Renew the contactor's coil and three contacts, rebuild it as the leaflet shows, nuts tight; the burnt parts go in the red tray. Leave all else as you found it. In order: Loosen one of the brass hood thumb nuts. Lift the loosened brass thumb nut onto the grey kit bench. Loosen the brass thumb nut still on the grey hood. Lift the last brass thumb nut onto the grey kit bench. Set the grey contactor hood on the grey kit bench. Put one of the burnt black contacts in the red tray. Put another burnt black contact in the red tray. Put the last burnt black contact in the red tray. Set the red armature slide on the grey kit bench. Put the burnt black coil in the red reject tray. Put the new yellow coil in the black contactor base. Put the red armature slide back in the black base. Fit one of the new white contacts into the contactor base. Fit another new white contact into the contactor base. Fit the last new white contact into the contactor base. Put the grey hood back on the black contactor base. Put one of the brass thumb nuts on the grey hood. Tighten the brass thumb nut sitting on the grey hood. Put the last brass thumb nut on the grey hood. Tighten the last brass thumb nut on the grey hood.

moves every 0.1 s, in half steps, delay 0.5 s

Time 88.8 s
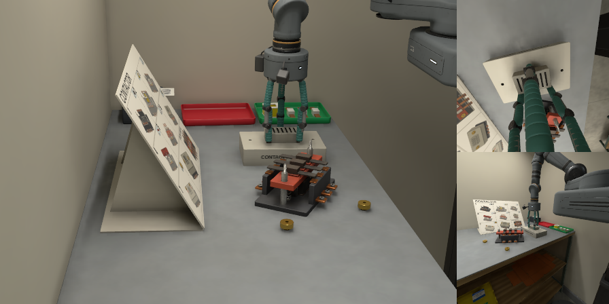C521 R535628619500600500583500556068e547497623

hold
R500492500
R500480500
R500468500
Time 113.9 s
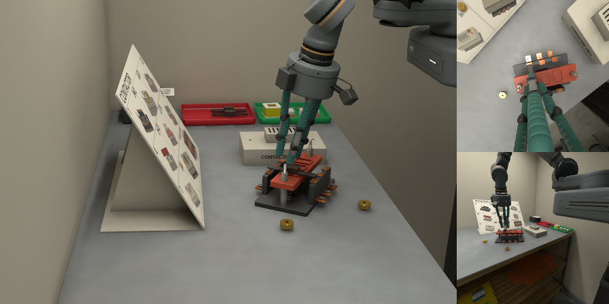C521 R533618559481598509493489599027e564494575

R500518500
hold
R500500500
hold
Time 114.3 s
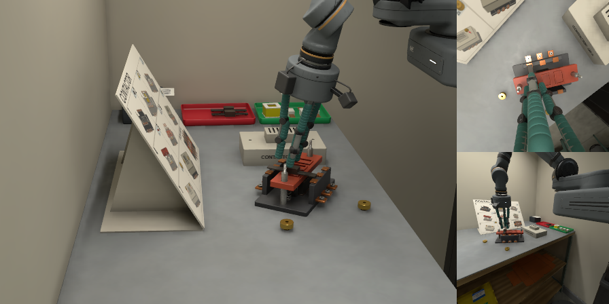C521 R533620559481598509493489599027e564495575

R500500500500500500488
hold
hold
hold
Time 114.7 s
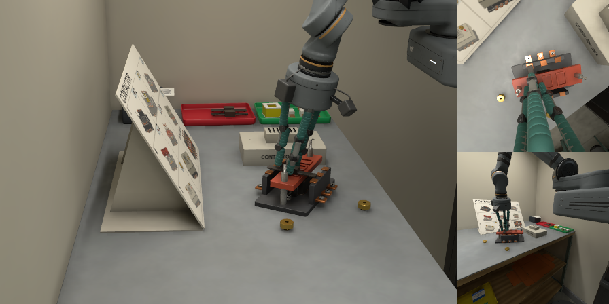C521 R533624559481598509493489599027e563498573

hold
hold
R500496500
R500484500
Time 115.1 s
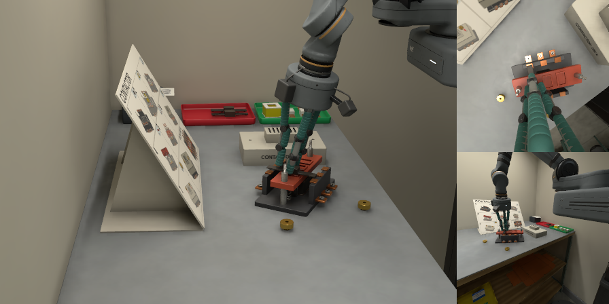C521 R533624559481598509493489599022e563498573

R500466500
R500444502
R498432508
R489446544500494500500
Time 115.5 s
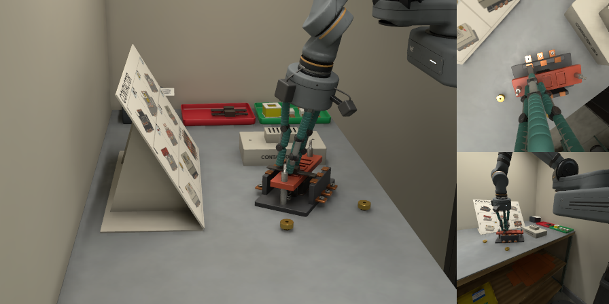C521 R533624559481598509493489599021e563498573

R480472582500490500500
R474488605500488500500
R472494607500488500500
R474496603502488500500
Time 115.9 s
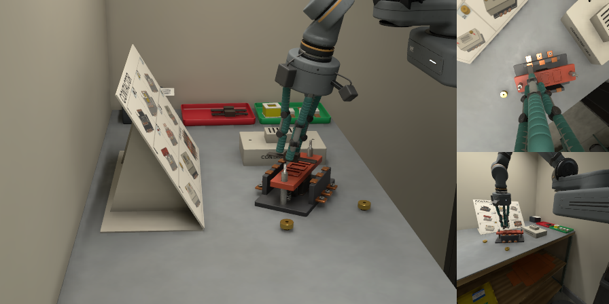C521 R533614559481598509493490599021e565493576

R476498600502488500500
R474500603502488500500
R474502603500488500500
R474502603500488500500
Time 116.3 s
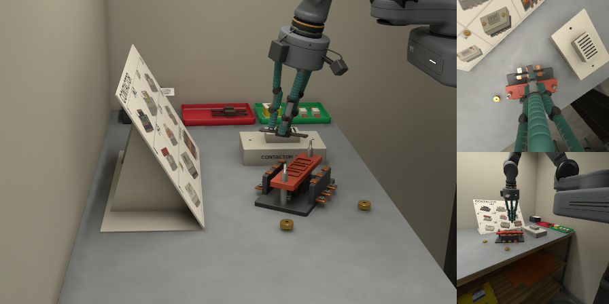C521 R529608577480598507486490598021e565485590

R474502603502488500500
R474504603502488500500
R474504601500488500500
R476504594500490502500
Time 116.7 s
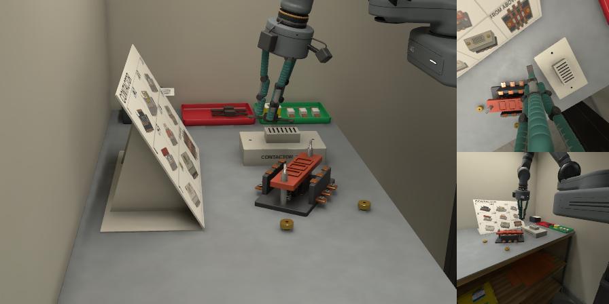C521 R524608599480598506476490597021e562483607

R478506588502490500500
R476506588502490500500e491516572
R474508595500488500500e500520590
R476512600498486500500
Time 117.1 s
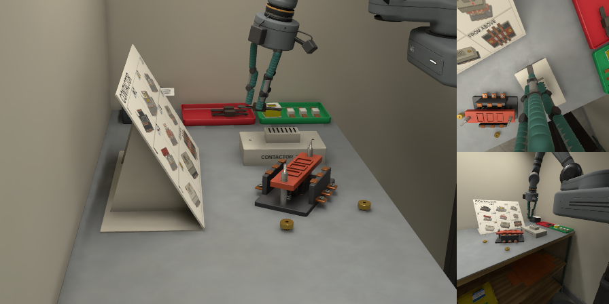C521 R519609622480598503467490594021e558483623

R476516602498486500500
R476518596500486502500
R474520597500486502500
R476526596500486502500
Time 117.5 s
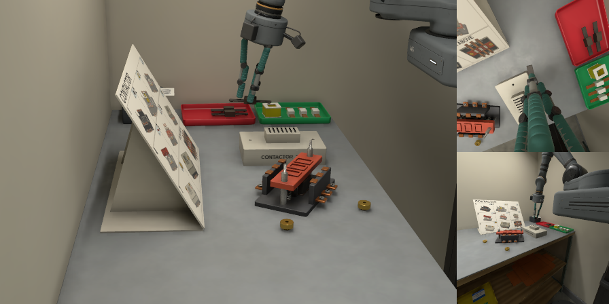C521 R514611641479598503461489591021e555485638

R476534598500486502500
R478540584502488502500
R483546566502490500500
R489548540502492500500
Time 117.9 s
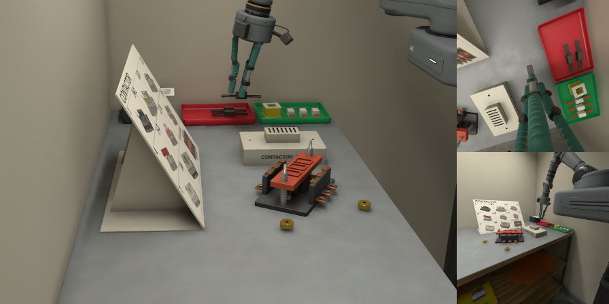C521 R509615664479598500452490587021e556491658

R496546518
R498530502
R500512498
hold
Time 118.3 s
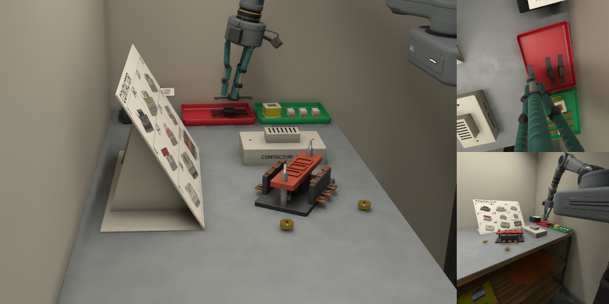C521 R505623683479598498444490582021e554502673

hold
hold
R500508498500498500500
R500518498
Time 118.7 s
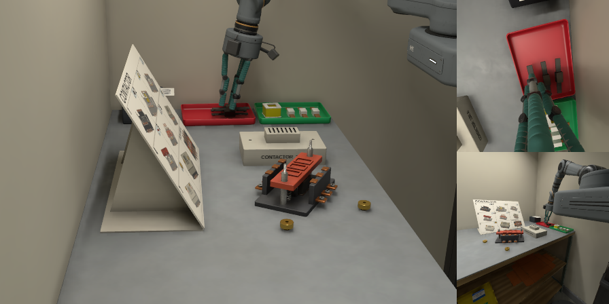C521 R504631687480598498442490581021e551510678

R500526500500498502500
R498528502
R500524500
R500516498
R500508500
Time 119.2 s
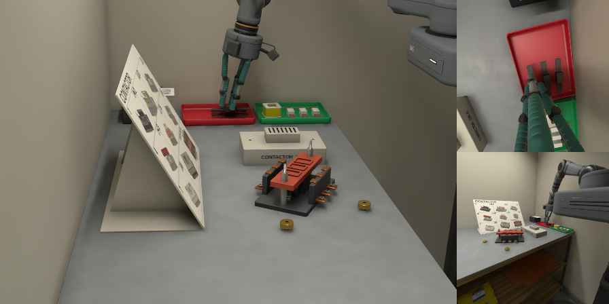C521 R504631687480598498442490580021e551511678

hold
hold
R500504500498500498510
R500504500498500500505
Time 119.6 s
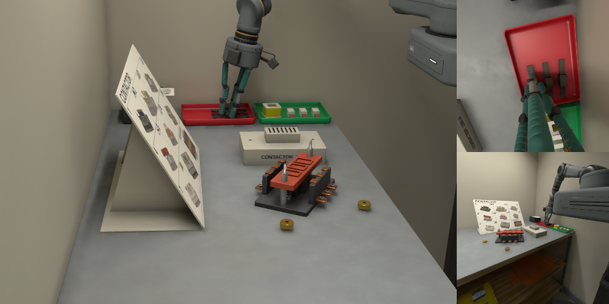C521 R504637687479598497441489580021e550515679

R500504500500500500500
hold
R500486500
R502466500
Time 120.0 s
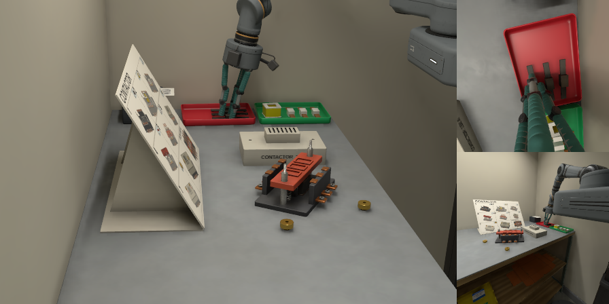C521 R504638687479598497441489580021e550516679

R502462500
R500480500
R500496500
hold
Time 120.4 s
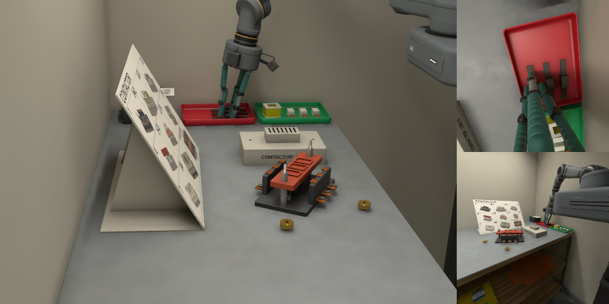C521 R504638687479598497441490580027e550516679

hold
R500480500500500500540
R502458494500500500540
R507446472500506498540
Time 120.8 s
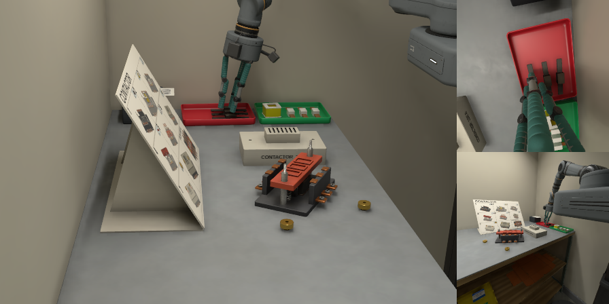C521 R504632687479598497441490580027e551512678

R517444448500510496540
R522450422502512494538
R528460405502512494500
R530470397500512494500
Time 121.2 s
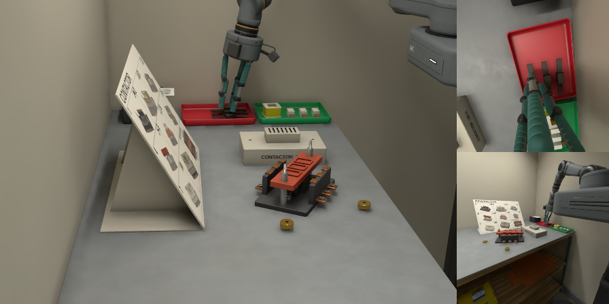C521 R504631687479598497441490580028e552510678

R532474395500514494500
R532478397500514494500
R532482395500514494500
R532486395498514492500
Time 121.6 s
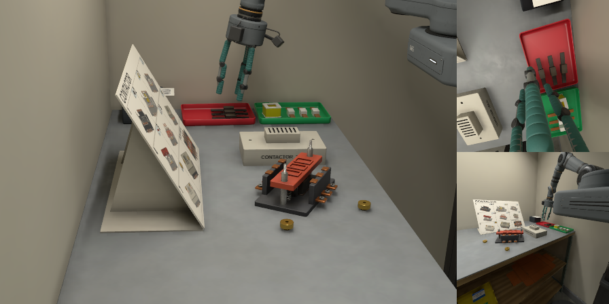C521 R507619676481598498446491584060e555499669

R532488395498514492500
R534492395500514494500
R534492393500512494500
R532494393498512494500
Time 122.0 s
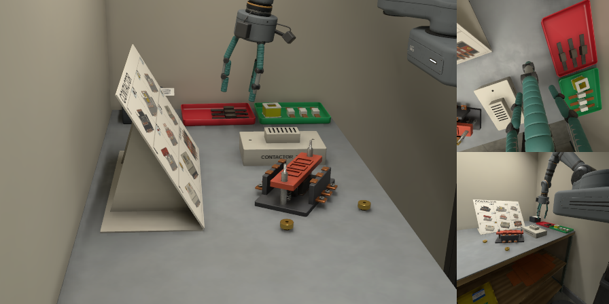C521 R513613654484599501454492588080e556489652

R532494395498514494500
R534496395498514494500
R534498393498514494500
R532500391498514494500
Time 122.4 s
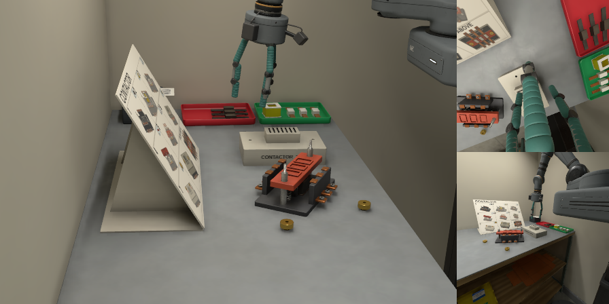C521 R520610631488599502463494593080e557485635

R532500393498512496500
R532502395498512496500
R532504395496512494500
R532506393496512494500
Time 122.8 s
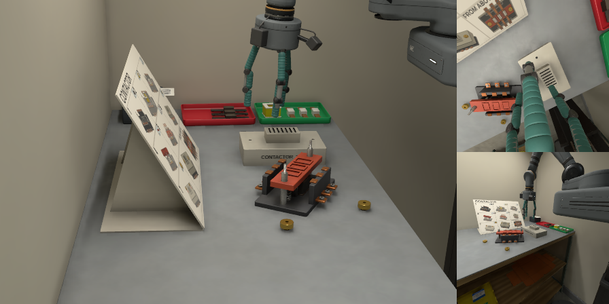C521 R526609608492600502472496596080e559484619

R530512399498512496500
R523528424498510496500
R515544450498506498500
R506548478e488538474
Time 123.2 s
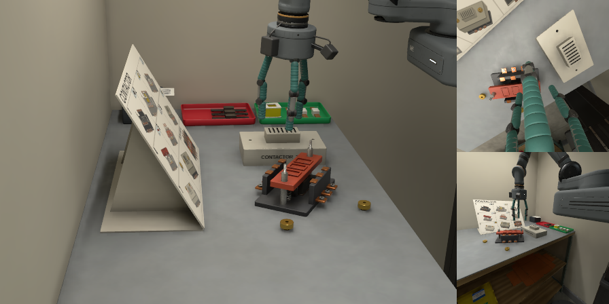C521 R533609585496600502482497598080e561485603

R500542496e486532486
R500526504498500500500
R500508502
hold
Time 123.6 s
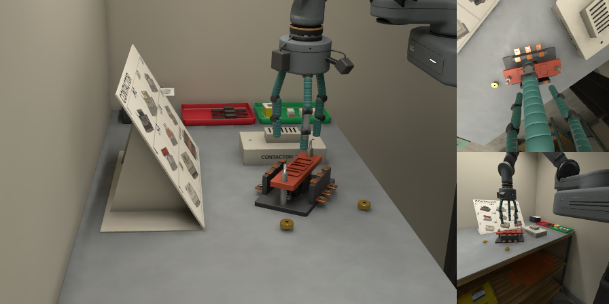C521 R539612564499600501491499600080e562489588

hold
hold
R500500500
R500504500
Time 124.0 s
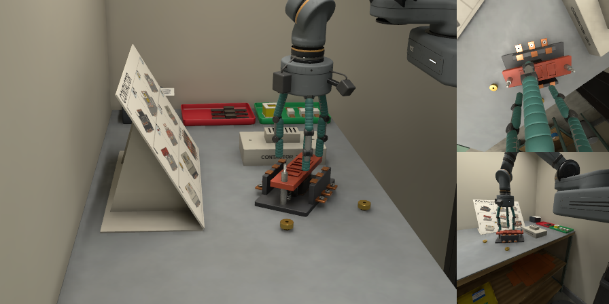C521 R540621561500600501492499600080e559496583

R498514502
R496520502
R496520500498500500500
R500520500
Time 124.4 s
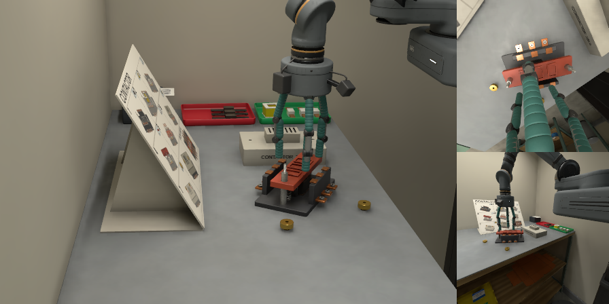C521 R540621561500600500492500600080e559496583

R500518500
R500514500
hold
R500502500
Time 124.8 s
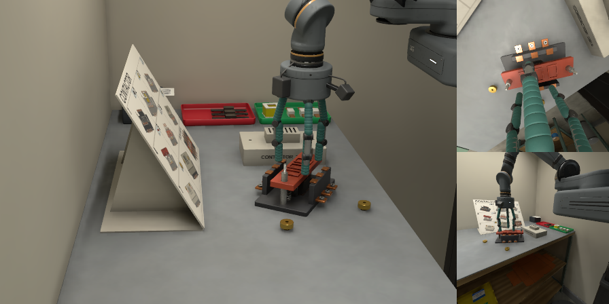C521 R539623561500600500492500600080e558497582

hold
hold
hold
R500500500500500500483
